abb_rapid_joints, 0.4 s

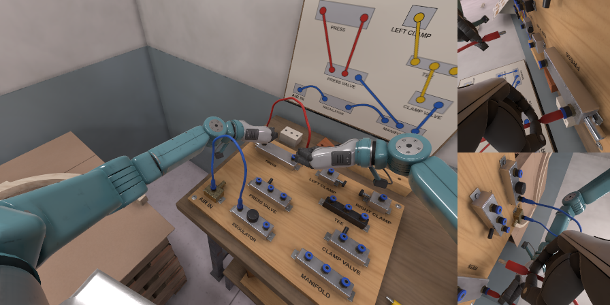R joints 61 17 -55 62 111 -56 -141, 591 24 161, 61 62 -49, -70 71 3, 0, tips 18 38 107, 19 53 108, 7 45 63. L joints 49 23 -43 58 107 -24 -136, 701 153 103, 90 -6 -43, 0 99 -13, 0, tips 18 -38 107, 19 -53 109, 6 -45 62. Torso joints 347. Base. Head 25 46. Camera 128 33 584, 63 29 -72, 42 -91 0
T_ROB_R: MoveAbsJ [60.9,16.7,-54.8,62.4,111.2,-56.5,-140.8], vmax, fine, tool0;
T_ROB_R: g_MoveTo 0.0;
T_ROB_R: Set_thumb [17.9,37.7,106.6];
T_ROB_R: Set_index [19.2,52.6,107.8];
T_ROB_R: Set_middle [6.7,44.9,62.7];
T_ROB_L: MoveAbsJ [48.7,22.9,-42.6,58.1,106.9,-24.4,-136.3], vmax, fine, tool0;
T_ROB_L: g_MoveTo 0.0;
T_ROB_L: Set_thumb [17.6,-38.5,106.7];
T_ROB_L: Set_index [18.8,-52.7,108.9];
T_ROB_L: Set_middle [6.4,-45.0,62.5];
Set_torso [346.6];
Set_base [0.0,0.0,0.0];
Set_head [24.6,45.9];

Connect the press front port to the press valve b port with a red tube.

T_ROB_R: MoveAbsJ [60.8,16.7,-54.8,62.4,111.2,-56.5,-140.9], vmax, fine, tool0;
T_ROB_R: Set_thumb [20.9,61.4,88.8];
T_ROB_R: Set_index [23.9,31.1,90.4];
T_ROB_R: Set_middle [6.7,44.7,62.8];
T_ROB_L: MoveAbsJ [48.6,23.0,-42.5,58.4,106.9,-24.4,-136.4], vmax, fine, tool0;
T_ROB_L: Set_thumb [19.6,-53.4,97.8];
T_ROB_L: Set_index [21.9,-37.7,98.0];
T_ROB_L: Set_middle [6.4,-46.0,60.4];
